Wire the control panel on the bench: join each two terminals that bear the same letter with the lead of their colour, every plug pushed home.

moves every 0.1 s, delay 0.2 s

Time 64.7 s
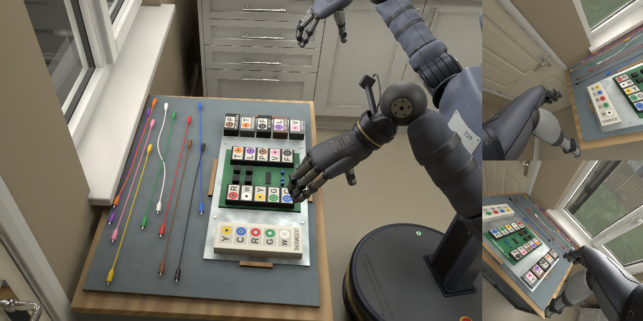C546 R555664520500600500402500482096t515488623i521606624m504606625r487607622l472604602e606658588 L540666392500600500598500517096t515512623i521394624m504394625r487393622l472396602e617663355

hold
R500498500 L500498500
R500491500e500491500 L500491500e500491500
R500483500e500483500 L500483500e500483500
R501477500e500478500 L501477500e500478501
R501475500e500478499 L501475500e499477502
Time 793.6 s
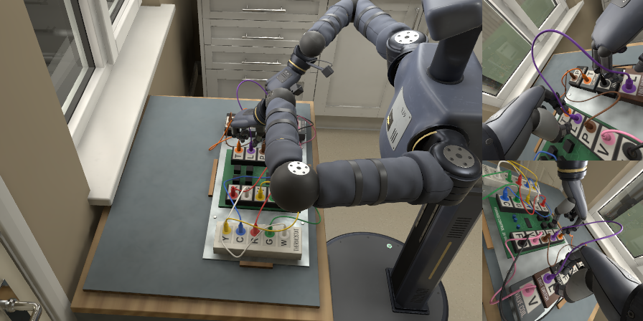C546 R529722514500600500414500449022t515528624i523565625m506566625r490540566l479539560e591679597 L507722484500600500578500437022t515472624i524435626m506435625r490460566l478461560e526662387

R501506498 L501506502m500499501
R500504500 L501505501
hold
hold
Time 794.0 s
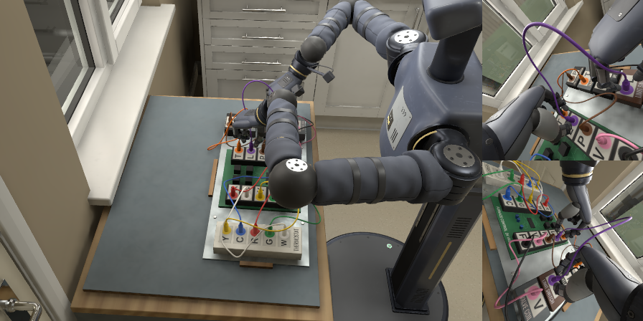C546 R530725512500600500414500449022t515528624i523565625m506566625r490540566l479539560e589680596 L507724485499600500578501437022t515472624i524435626m506435625r490460566l478461560e525663389

L500502499
hold
R499500500 Lm501499500
Rt500501500m500499500 Li500502499m501500500
R499500500t500505500i500495500m500495500 Lt500496501i500506500m500505500
Li500505500
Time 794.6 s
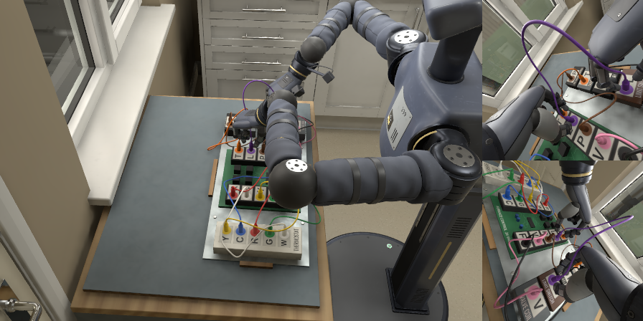C546 R530725512500600500414500449022t515528624i523565625m506566625r490540566l479539560e589680596 L507724485499600500578501437022t515472624i524435626m506435625r490460566l478461560e525663389

Rt500504500i500495500m500495500 Lt500495500i500505500m500505500
Rt500504500i500495500m500495500 L500502499t500494500i500506500m500505500
Rt500504500i500495500m500495500 Lt500494500i500505500m500505500
Rt500504500i500495500m500495500 Lt500495500i500506500m500506500
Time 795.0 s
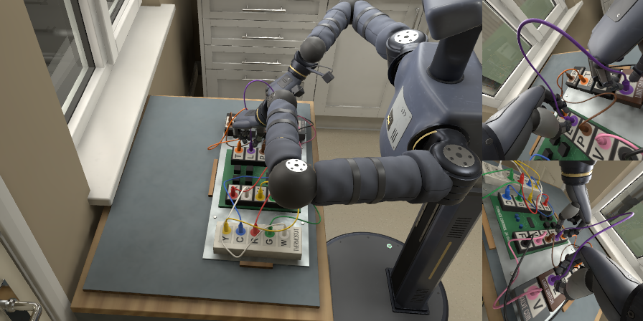C546 R530725512500600500414500449012t515533624i524560625m506560625r490540566l479539560e589680596 L507725485499600500578501437012t515467625i524441625m506439625r490460566l478461560e525663389

Rt500504500i500495500m500495500 Lt500500499i500506500m500506500
Rt500505500i500495500m500495500 Li500506499m500507499
Rt500499500i500499500m500495500 Li500507498m500507499
Rm500495500 Li500502499m500507499
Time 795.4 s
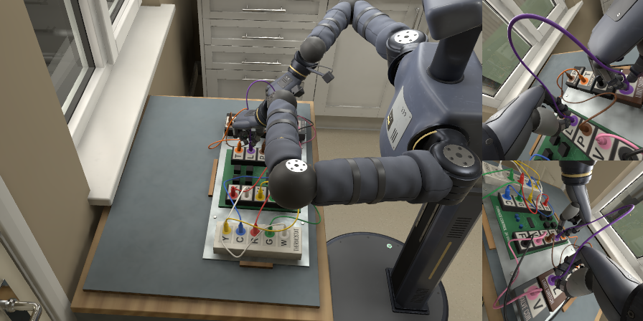C546 R530725512500600500414500449002t515537625i524554626m506553626r490540566l479539560e589680596 L507725485499600500578501437003t515464624i524448626m507444626r490460566l478461560e525663389

Rt500505499i499496499m500499499
Rt500510497i499494498m500498498r500500498l500500499 Lt500495499i499501500m499502498r500500499l501500499
Rt500511497i499494498r500500497l501500497 Lt501490498i498504499m499504497r500500497l501500497
Rr500500497
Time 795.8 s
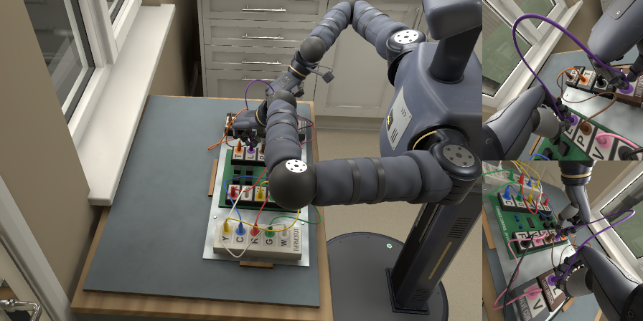C546 R530725512500600500414500449000t515537625i524553626m506549625r490540566l479539560e589680596 L507725485500600500578500437001t515466624i524451625m507450626r490460566l478461560e525663389

Rr500500497l501500497 Lr500500497l501500497
Rr500500497 Lt500492498i499506498r500500497
Rr500500497l500500498 Lt501491497i498506498m500504498r500500497l500500498
Lt501490497i498506498r500500497l500500498
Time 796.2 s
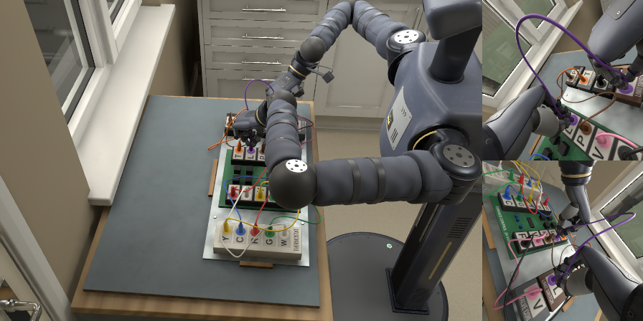C546 R530725512500600500414500449000t515539624i525553626m507549625r490540562l479539556e589680596 L507725485500600500578500437000t515463624i524450626m506451625r490460563l479461556e525663389

Rr500501498l500501498 Li498506498m500504498r500500497l500500498
Lr500499497l500499498
Ll500499498
R500501500r499501499l500501499 L500502501
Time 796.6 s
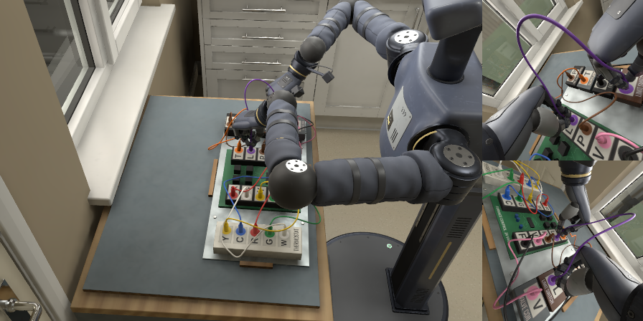C546 R530725512500600500414500449000t515539624i525553626m507549625r490541559l479540554e589680596 L507725485500600500578500437000t515463624i524451625m506451625r490460559l479460554e525663389

R500503501 L500503501m499505498r500499499l500499499
R500505501 L501505501
R500506502i498494498r500501499l500500499 L501507500
R500507502500500499500t501509497i498493498m499498499r500501498 Lr499499499l500499499
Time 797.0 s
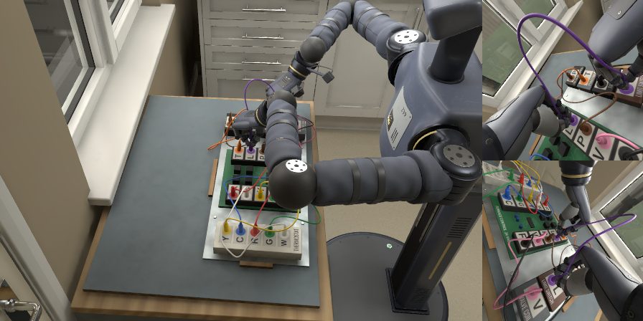C546 R530725512499600500414499449000t515540624i525553626m507549624r490541558l478541553e589680596 L507725485500600500578501437000t515462624i524451625m506453624r490459557l478459552e525663389

Rt501510497l500501499
Rl500501499
Rr500501499
Rt502506498i498494498m501500500
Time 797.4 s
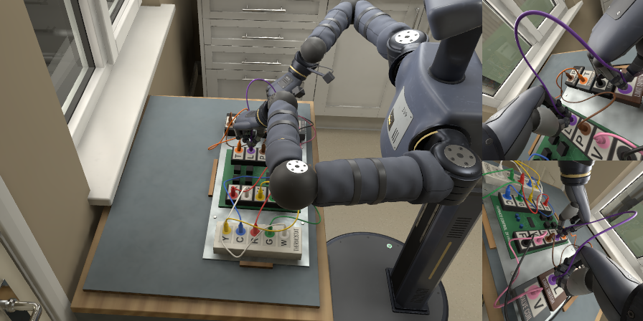C546 R530725512499600500414499449000t514541624i525553626m506548624r490542557l478542552e590680596 L508725485499600501578501437000t515461624i524451625m505454624r490458556l478458551e525664389

R499503501r500500501l501499501 L499503500t501490497i497507498r500499500
R499498501r500499502l501499502 L499498500
R499494501t501507498m500499500r500499502 L499495500m500503499
R500493500t501508497i498493497 L499492500
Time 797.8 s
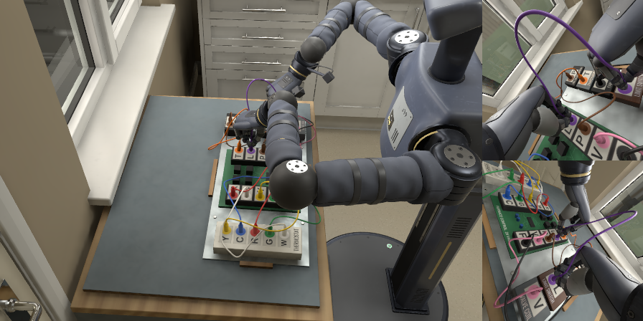C546 R530725513500600500414500449000t515541624i525554627m506548624r490543557l478541552e590680596 L508725485500600500578500437000t515461624i524451625m505454624r490458556l478458551e525664389

R500493500t501505498i498497498m500501499r500500501l501500501 L500492500t501494498i499502499m500500499r500500501l501501501
Rt500495500i500506500m500508501r500498503l500500502 Lt500502500i502492502m501491501r500501504l500501501
Rt500487501i502514501m501514501r500497504l501497504 Lt500510501i502484502m501483502r500502508l501503505
Rt499485502i501514501m500515502r500497504l501498504 Lt500513501i501485501m501482502l500502505
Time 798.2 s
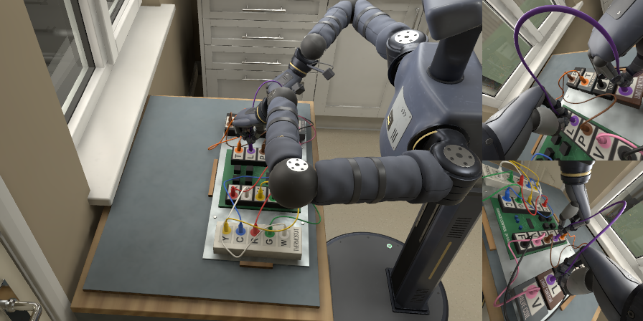C546 R530723513500600500414500449000t516544623i523550625m506550624r490542559l479541553e589679596 L507723485500600500578500437000t515459623i523454624m506454624r490458557l478458551e526662389

Ri500513500r500500502l500499503 Lt500510501i500486499m500487501r500501505
Ri499505500m499504500r500500502l500500502 Lm500495500r500500502l500500502
Rt500498500i499501500 Lr500500502l501500502
Ri500499500r500500502l500500502
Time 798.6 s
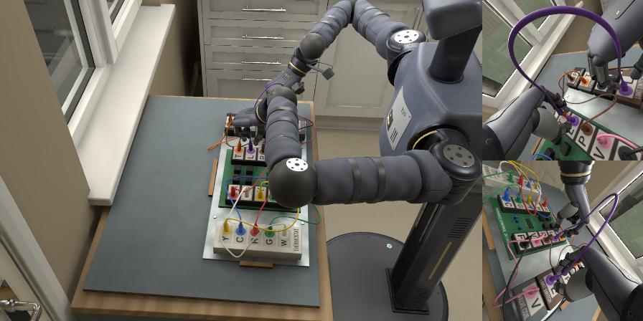C546 R530723513500600500414500449021t515529625i524566625m507565626r490539563l479539558e589679596 L507723485500600500578500437020t515471624i524437625m506435625r490460565l478461557e526662389

R500502499r500501501 L500502500l501500502
R500504497r500501501 L500504500
R500505497 L500506500l500500501
R500506498 L500507500
R500505500 L500506500
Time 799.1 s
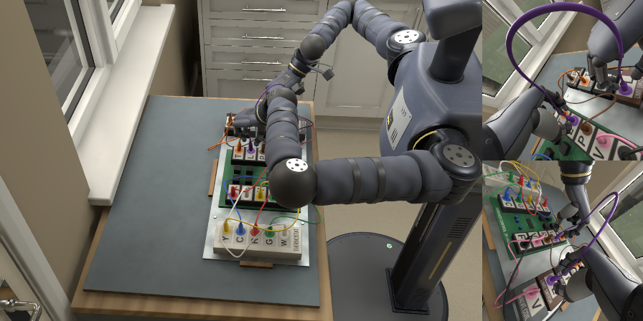C546 R530724512500600500414500449022t515528624i524566625m506565625r490540566l479539560e589680596 L507723485500600500578500437022t515472625i524434625m507435625r490459566l479461559e525663389

hold
Lm499500500
hold
hold
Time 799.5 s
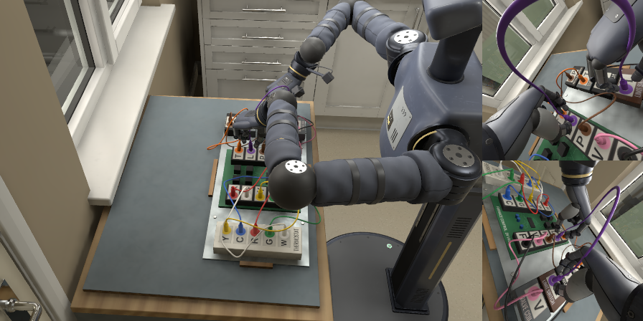C546 R530725512500600500414500449022t515528624i524566625m506565625r490540566l479539560e588680596 L507725485499600500578501437022t515472625i524434625m507435625r490460566l479461559e525664389

hold
R498500500 L498501500m500499501
R497500501t500504500i500496500m500496500 L496501500t500495500i500503500m500503501
Rt500505500m500495500 Li500504500m500504500
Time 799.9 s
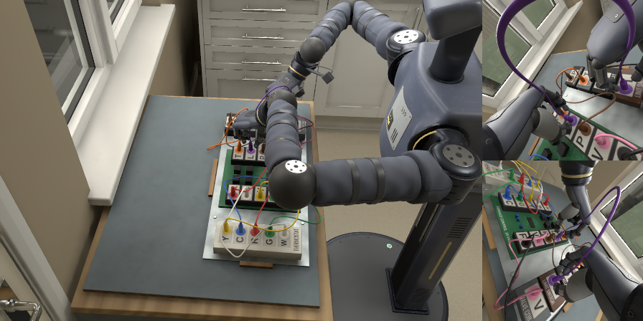C546 R530725512500600500414500449022t515528624i524566625m506565625r490540566l479539560e588680596 L507725485499600500578501437022t515472625i524434625m506435625r490460566l479461559e525664389

Rt500505500i500495500m500495500 Lt500495500i500504500m500505500
Rt500505500i500495500m500495500 Lt500495500i500504500m500505500
Rt500504500i500495500m500495500 Lt500495500i500504500m500505500
Rt500505500i500495500m500495500 Lt500500499i500505500m500505500
